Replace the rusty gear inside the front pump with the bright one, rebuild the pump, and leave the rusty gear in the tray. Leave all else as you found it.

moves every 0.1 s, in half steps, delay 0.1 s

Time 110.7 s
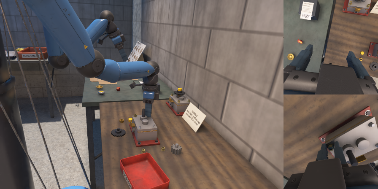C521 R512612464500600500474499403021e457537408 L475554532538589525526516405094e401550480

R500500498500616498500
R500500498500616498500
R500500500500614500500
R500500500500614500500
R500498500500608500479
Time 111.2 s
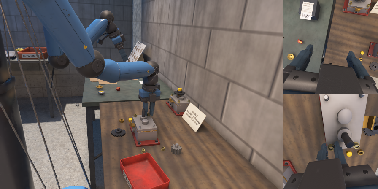C521 R512612464500600500402500478021e457537408 L475554532538589525526516405094e401550480

R498500500500566500500
R500500500500522500500
hold
R500498500
hold
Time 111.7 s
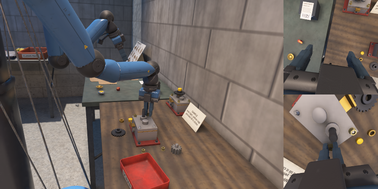C521 R512612464500600500404500529012e457537408 L475554532538589525526516405094e401550480

hold
hold
R500498500500452500500
R500498500500404500500
R500498500500386500500
R500498500500386500500
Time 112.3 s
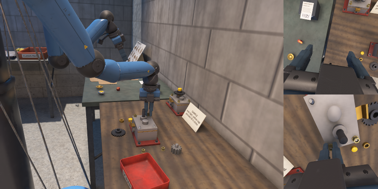C521 R512612464500600499401500483012e457537408 L475554532538589525526516405094e401550480

R500498500502386500500
R500498500502384500500
R500498500500384500500
R500498500500386500500
R500498500500386500500
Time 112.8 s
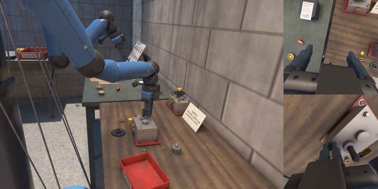C521 R512612464500600500470500405012e457537408 L475554532538589525526516405094e401550480

R500498500500386500500
R500498500500384500500
R500498500500384500500
R500498498500386500500
R500498498500386500500
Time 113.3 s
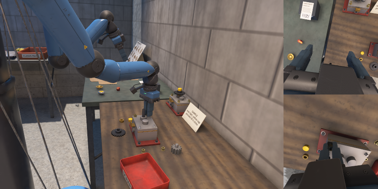C521 R512612464500600500571500429012e457537408 L475554532538589525526516405094e401550480

R500498498500386500500
R500498498500386500500
R500498498500384500500
R500498498500384500500
R500498498500386500500
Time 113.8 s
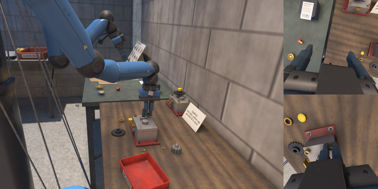C521 R512612464500600500595500530012e457537408 L475554532538589525526516405094e401550480

R500498498500386500500
R500498498500384500500
R500498498500384500500
R500498498500386500500
R500498498500394500510
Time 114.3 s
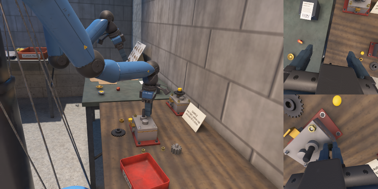C521 R512612464500600500518500598012e457537408 L475554532538589525526516405094e401550480

R500498498500434500509
R500498500500476500500
hold
hold
R500500498
